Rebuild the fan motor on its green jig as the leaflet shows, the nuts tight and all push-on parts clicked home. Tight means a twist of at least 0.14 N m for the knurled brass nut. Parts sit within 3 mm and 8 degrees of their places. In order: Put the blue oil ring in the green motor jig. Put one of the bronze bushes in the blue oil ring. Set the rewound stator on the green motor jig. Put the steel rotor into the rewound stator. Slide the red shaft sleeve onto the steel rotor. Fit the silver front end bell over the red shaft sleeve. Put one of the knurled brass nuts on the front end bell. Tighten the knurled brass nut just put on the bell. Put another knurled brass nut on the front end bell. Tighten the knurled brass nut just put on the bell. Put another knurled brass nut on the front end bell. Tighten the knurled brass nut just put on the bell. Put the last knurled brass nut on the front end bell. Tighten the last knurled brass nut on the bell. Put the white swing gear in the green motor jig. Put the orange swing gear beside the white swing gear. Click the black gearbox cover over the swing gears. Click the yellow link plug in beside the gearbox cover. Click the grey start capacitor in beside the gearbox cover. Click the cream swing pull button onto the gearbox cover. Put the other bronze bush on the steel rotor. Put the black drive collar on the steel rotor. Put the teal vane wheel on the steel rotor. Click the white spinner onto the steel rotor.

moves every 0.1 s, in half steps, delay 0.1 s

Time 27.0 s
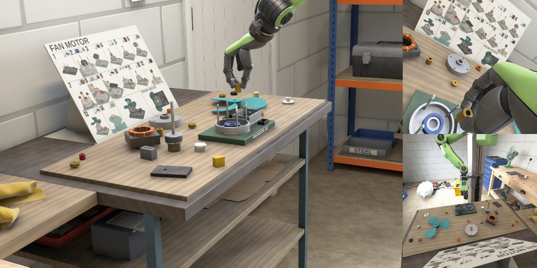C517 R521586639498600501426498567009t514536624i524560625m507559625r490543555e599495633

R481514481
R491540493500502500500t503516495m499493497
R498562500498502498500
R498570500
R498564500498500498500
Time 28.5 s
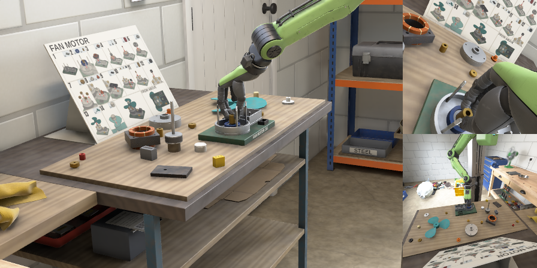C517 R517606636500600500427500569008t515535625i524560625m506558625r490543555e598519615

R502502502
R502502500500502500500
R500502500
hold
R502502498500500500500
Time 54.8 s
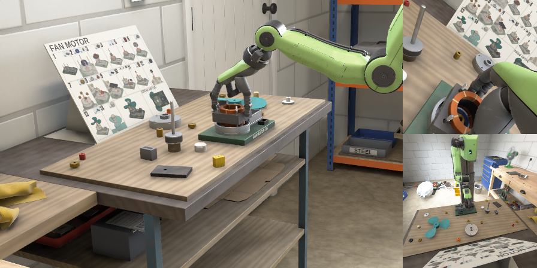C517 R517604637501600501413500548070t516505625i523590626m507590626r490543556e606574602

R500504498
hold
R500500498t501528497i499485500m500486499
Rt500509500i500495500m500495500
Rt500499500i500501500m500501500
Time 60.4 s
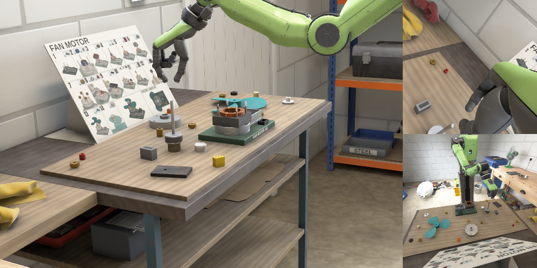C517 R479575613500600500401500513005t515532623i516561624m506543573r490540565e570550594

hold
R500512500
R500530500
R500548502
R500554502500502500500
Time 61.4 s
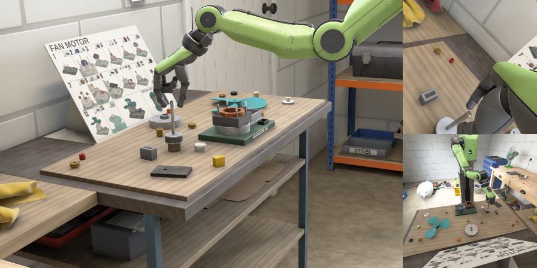C517 R479592613500600500401500514013t515527625i515566626m506543574r490540566e573554594

hold
hold
hold
Rt500507500i500494500
hold
Ri500494500
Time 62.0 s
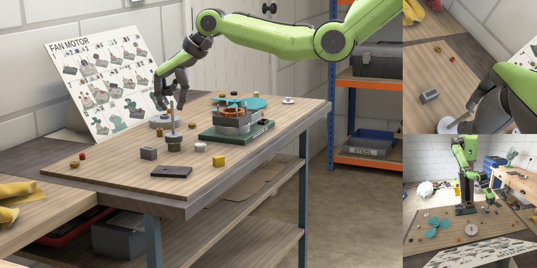C517 R479592613500600500401500514006t515532625i515562626m506543574r490540566e573554594

Rt500506500i501494500
Rt500505500i501494500
Rt500505500i501494500
Rt499502499
Rt500506498i501493498m500500499r500500499
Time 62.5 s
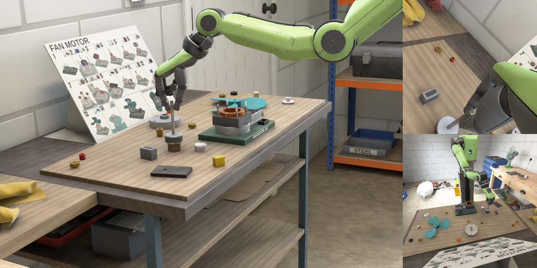C517 R479592613500600500401500514000t515537625i516557627m506543574r490540566e573554594

Rt501511496i502489495m500500497r500500497
Rt501515495i502486494
Rm500500497r500500497
Rm500500497r500500497
Rm500500497
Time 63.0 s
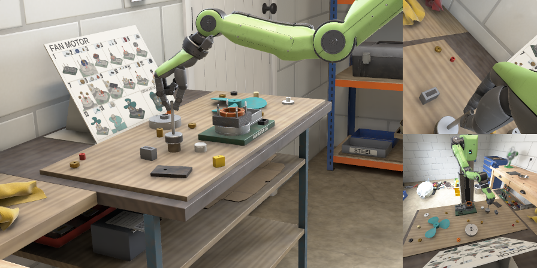C517 R479592613500600500401500514000t515538625i516555626m506543570r490540562e573554594

Rm500500497r500500497
hold
Rm500500497r500501497
R500498500
R500494500m500500497r500501498
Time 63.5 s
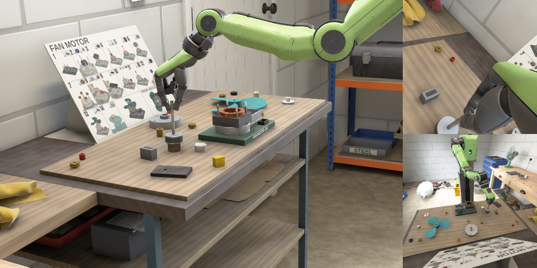C517 R479592613500600500401500514000t515538625i516555626m506544566r490541558e573554594

R500490500
R500480500t502514495m500501498r500501499
R500472500
R502462500
R508454503
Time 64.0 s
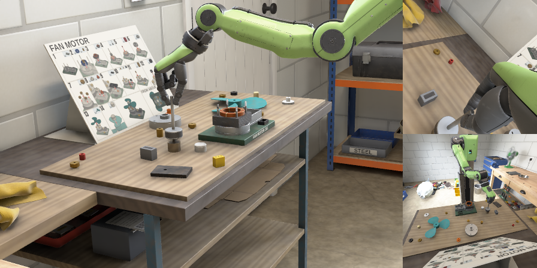C517 R480587613500600500401500514000t515538624i516555626m506545564r490542556e573553594

R517448511500502500500
R528448518500506500500
R541450524500510500500
R552450532500512500500
R559452537500516498500
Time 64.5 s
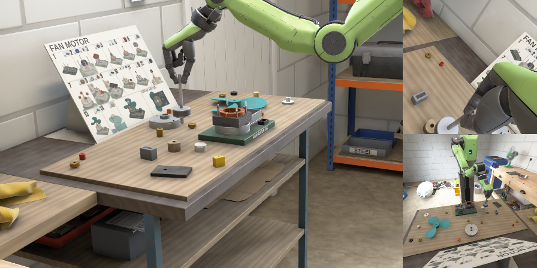C517 R488574618500600500402500520000t515538624i516555626m506545564r490542556e576556596

R561452538500518498500
R565456540500520498500
R568464543500522498500
R570476545500524498500
R570488545500526498500t503514495m500500499r500501499
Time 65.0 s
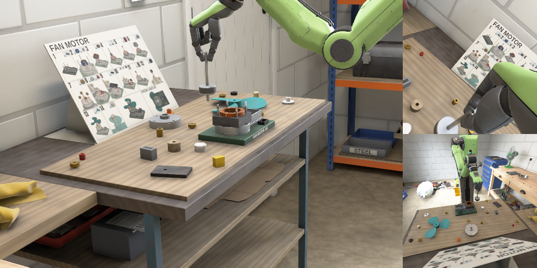C517 R503565628500600500407500536000t515538624i516555626m506545564r490542556e581559602

R562504542500524500500
R551524534500520498500
R537538524500514498500
R518544513
R507544505500502500500
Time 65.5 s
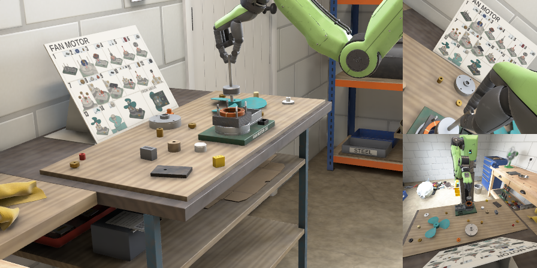C517 R517571637500600500414500552000t515538624i516555626m506545563r490543555e594566608

R502536500
R502526500
R500518500
R500512500
hold
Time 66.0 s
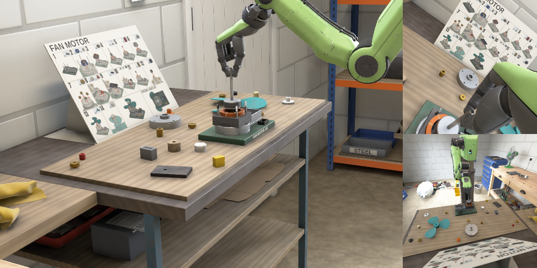C517 R517578637501600500415501552000t515538624i516555626m506545563r490543555e597569607

R500500498
hold
hold
hold
hold
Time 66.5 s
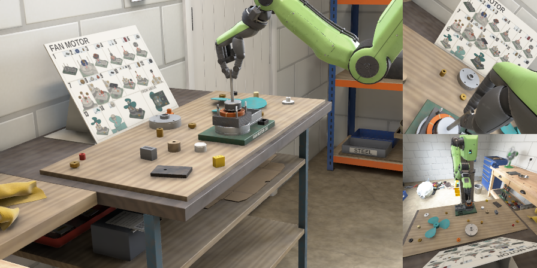C517 R517579637500600500415500552000t515538624i516555626m506545563r490543555e597569607

R498498502
hold
R498498502
hold
R500500500t504514495
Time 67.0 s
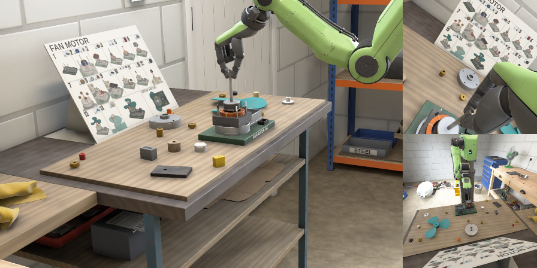C517 R516579637501600500415501552000t515538624i516555626m506545563r490543555e597569607

R500502498
R500504498
R500504498
R500504500
R500504500
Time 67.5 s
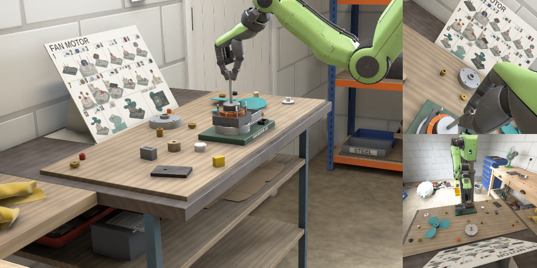C517 R516580637500600500415500552000t516538624i516555626m506545563r490543555e597569607

R500506500
R502506498
R502504498
R500504500t501514495
R500508500
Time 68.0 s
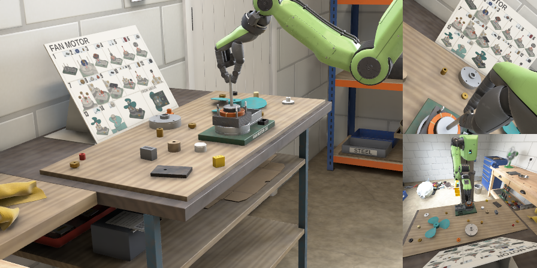C517 R516582637500600500415500552000t516538624i516555626m506545563r490543555e598569606

R500510498
R500510498
R500510500
R500510500
R500510500
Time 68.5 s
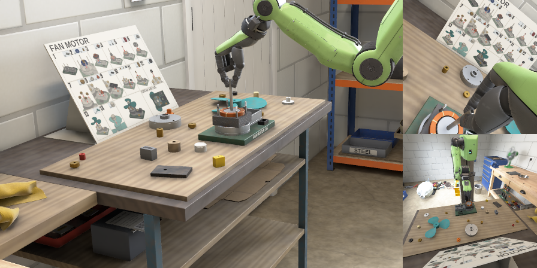C517 R516585637500600500414501552000t516538624i516555626m506545563r490543555e600570606

hold
R500500498
R500498498
hold
Rt502512496i502488496
Rt501505498i501494498
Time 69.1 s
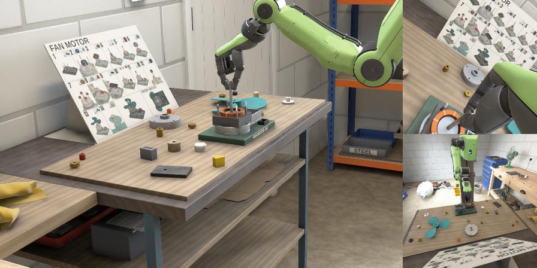C517 R516586637500600500414501552000t516538624i516555626m506545563r490543555e600570606

Rt500499500i500500499
Rt500498500i500502500
Rt500498500i500503500
R500500500t500497500i499504500
Rt500494500i499507500m500500502r500499503
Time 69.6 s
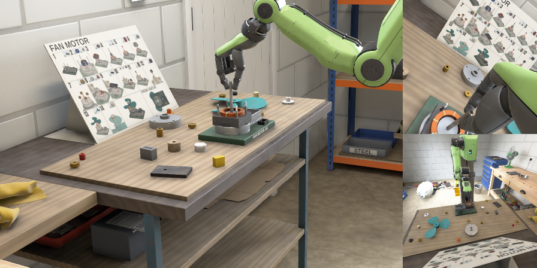C517 R516586637500600500414500552001t516535625i516557626m506545563r490543555e600570606

Rm500500504r500497506
Rm500497506r500497507
Rm500499507r500499506
Rm500501504r500500504
Rm500501504r500500503
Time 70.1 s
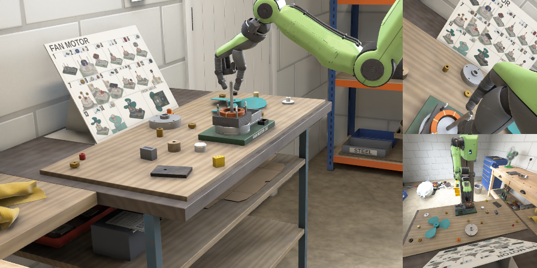C517 R516586637500600500414500552009t515529625i515565626m506543570r490540563e600570606

hold
Rm500500502
Rm500500502
hold
R500486498
R500464498
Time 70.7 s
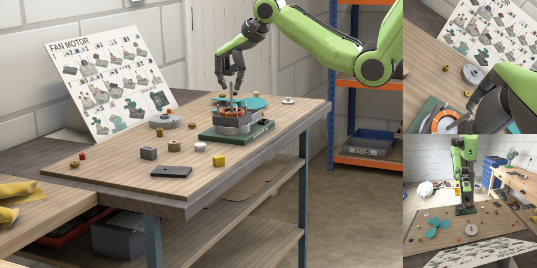C517 R516585637500600500414501552010t515529625i515565626m507543574r490540566e600570606

R500450500
R500450500
R500466500
hold
R500498500
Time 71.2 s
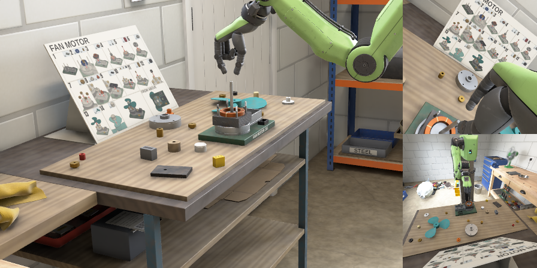C517 R516576637500600500415500552010t515529625i515565626m507543574r490540566e596568607

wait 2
Rt499498500i500503500m500500501
Rt499488502i500515502m499502515
Rt499473502i502526502m497520539
Rt500465499i505532499m497547546
Rt501471496i506525496m500553533
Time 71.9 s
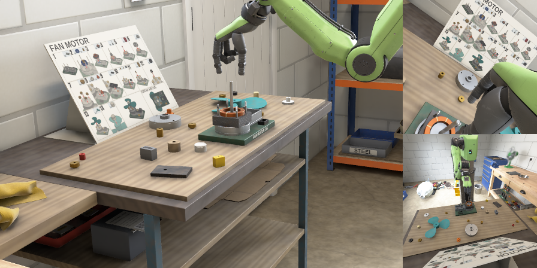C517 R516576637500600500415500552057t514504627i517591628m504562614r490540566e596568607

Ri507515497m502541512
Rm503522501
hold
hold
R498498502t500502501i500498501m500500499
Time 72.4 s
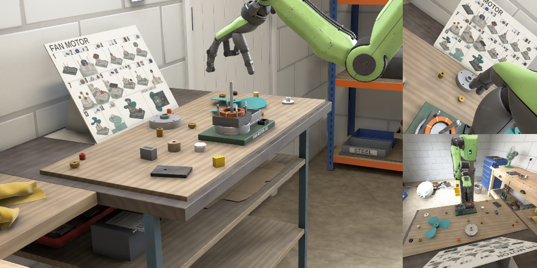C517 R516576637500600500415500552096t515488623i524606624m506606626r490540566e596568607

R485492516500504500500t500514501i500488501m500491500
R471488532500506500500t500516501i500486501m500488500
R456494550500508500500t500513501i500489500m500488500
R446504561500508500500i500490499m500488500
R443516566502508500500i500489500m500488500
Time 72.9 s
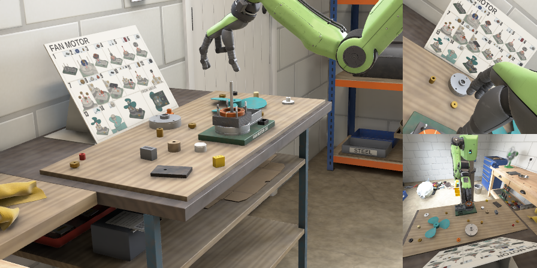C517 R509575645501600500417501556073t515504627i524591626m506593625r490540566e591563611

R446530564502506500500t500501498i500488500m500488500
R456550552t500506499i500488500m500488500
R465564541500504502500t500509499i500488500m500488500
R477566529t500510500i500495500m500489500
R484558522t500511500i500495500m500495500
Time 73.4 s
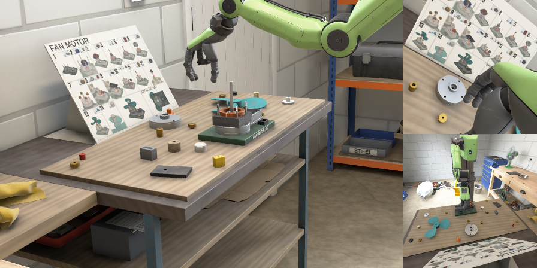C517 R497586658501600499420501560046t515511624i524572625m506574625r490540566e583554617

R490548513t500511500m500497500
R495536509t500501500m500498500
R497520504t500504499i499496499m500496499r500500499
Rt500501500i500499500m500499500r500500501
R500500500t500506499i500498499m500498499r500500499
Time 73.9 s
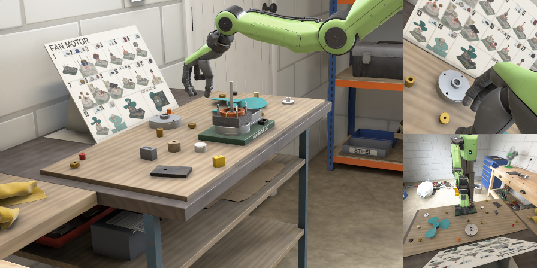C517 R495596661501600500420501560030t515522624i523567625m506567625r490540565e582553617

Rt500502500i500502500m500502500r500500501
Rt500503500i499500500m500500499 B501500501
Rt500500501i500502501m500502501 B506500509
B515500524
R494502499 B525501541
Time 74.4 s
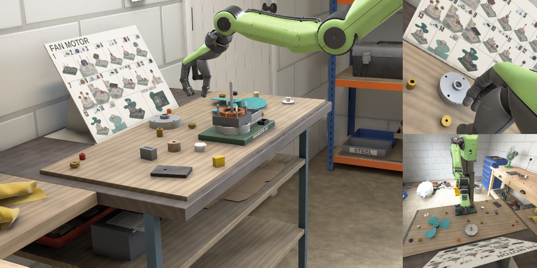C517 R490595658500600500418500557029t515524625i523568625m506569625r490540566e577553616

B534502555
R492504497500498498500 B541502565
R496502497 B544503568
B544503569
B540502563
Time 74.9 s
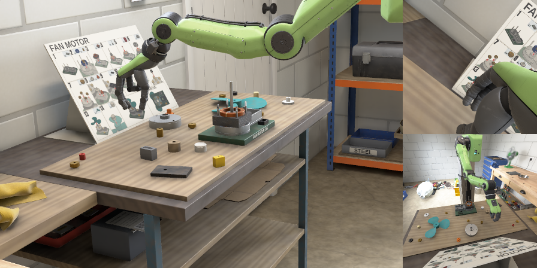C517 R444596625501600500407501536029t515524625i524569626m506569626r490540566e540553605

B534502553
B526501541
R506496501 B516501525
R506496503
R508496503500502502500
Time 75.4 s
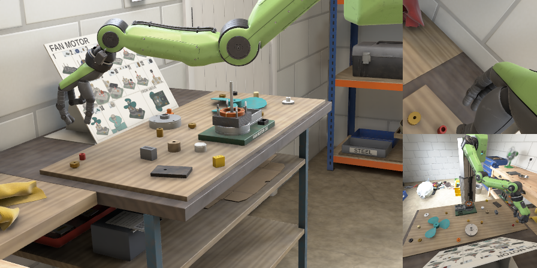C517 R423596603501600500403501524029t515524625i524569626m506569626r490540566e521553596

R506496503
hold
hold
hold
hold
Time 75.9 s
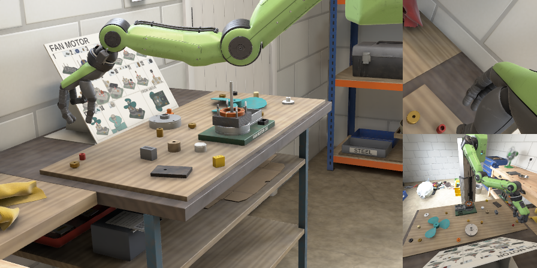C517 R424596604501600500403501525029t515524625i524569626m506569626r490540566e521553596

hold
R500524498500498500500
R499552494
R501568492500496500500
R501568492500496500500
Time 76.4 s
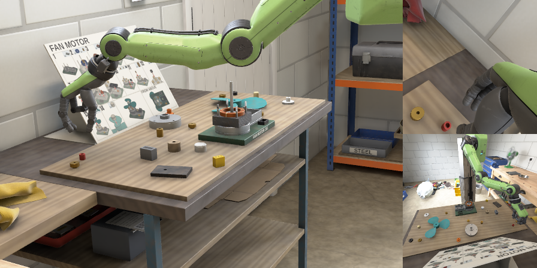C517 R424604603501600500403501523029t515524625i524569626m506569626r490540566e521554595

R501562494500496500500
R501550496
R500536498
R500526498
R500514500
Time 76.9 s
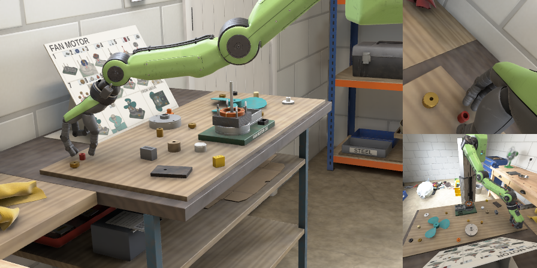C517 R424617602501600500402501521029t515524625i524569626m506569626r490540566e520552594

hold
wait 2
R500500500500500500500
Rt500507500i500494500m500495500
hold
Rt500507500i500494500m500494500
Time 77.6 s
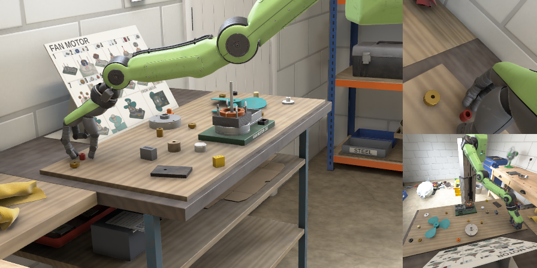C517 R424617602501600500402501521021t515529625i524564626m506565626r490540566e519551594

Rt500506500i500494500m500494500
Rt500505500i500494500m500494500
Rt500505500i500494500m500494500
Rt500502500i500495500m500494500
Rt500503499i500497499m500499499
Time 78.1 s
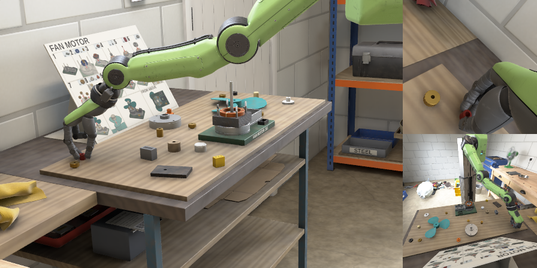C517 R424617602500600500402501521009t515534625i524558626m506558626r490540566e519551594

Rt500508497i499496498m500498498r500500499
Rt501514495i499495497m500496497r500500497
Rt502516494i498493497m499494497
Rt502514495i498492497r500500497
Rt502513496r500500497
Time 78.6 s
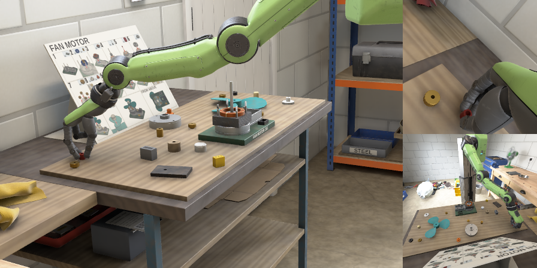C517 R424617602501600500402501521006t515537624i524558626m506557625r490540563e519551594

Ri498491497r500500497
Rr500500497
hold
Rr500501497
R500486498
R502460498
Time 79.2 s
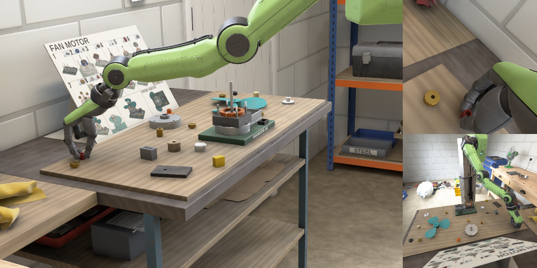C517 R424617602501600500402501521006t515536624i524558626m506557625r490541558e520552594

R510444498500502500500r500501499
R525442496
R542446490
R557452486500500500500r500501499
R567458484
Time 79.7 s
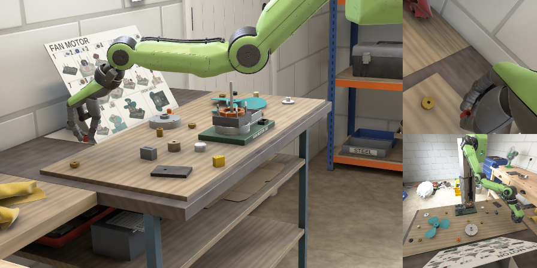C517 R431603601500600500403500522006t515536624i524558626m506557625r490542557e530561595

R573458483
R580456480
R584454479
R586452479
R586452479500498498500
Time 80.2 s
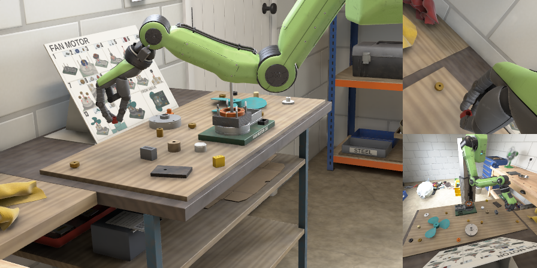C517 R451591596499600500403499522006t515536624i524557626m506557625r490543556e545571596

R586452479
R584454479500498498500
R576458479498498498500
R566464482500498498500
R553470486500496498500
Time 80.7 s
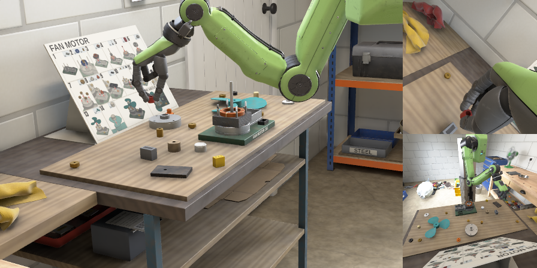C517 R473579591499600500402499521006t515536624i524557626m506557625r490543556e555576596

R540478488
R526486492
R511494496
R502498498
hold
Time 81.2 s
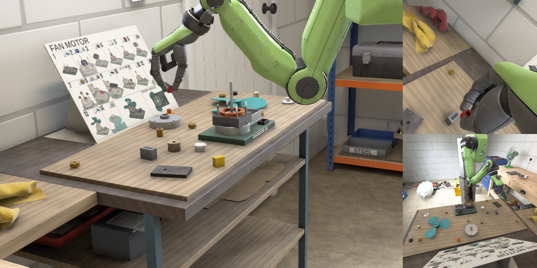C517 R481575589500600500402500519006t515536624i524557626m506557625r490543556e557577595

hold
B500500496
B499500485
B498500469
R502500502 B496500454
Ri498490497 B495500443
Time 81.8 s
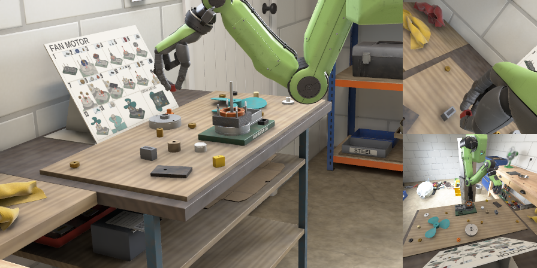C517 R484575596500600500403500525006t515536624i524557626m506557625r490543556e562576599

B495500435
R502498500 B495500431
B495500429
Rt503513496m501496499 B495500432
B496500440
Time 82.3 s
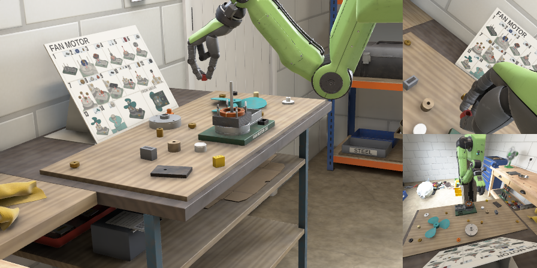C517 R505575624500600500412500548005t515536624i524557626m506557625r490543556e581576607

B497500452
B498500466
B500500481
R498502500
R496502499
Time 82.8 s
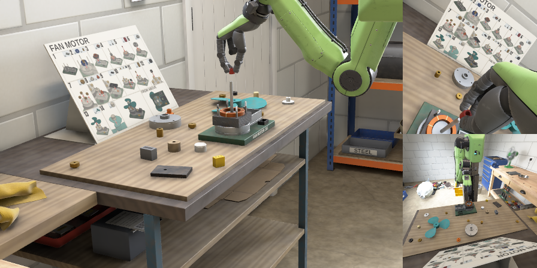C517 R518575636500600500419500559006t515536624i524557626m507557625r490543556e589576609

hold
R500498498
hold
hold
hold
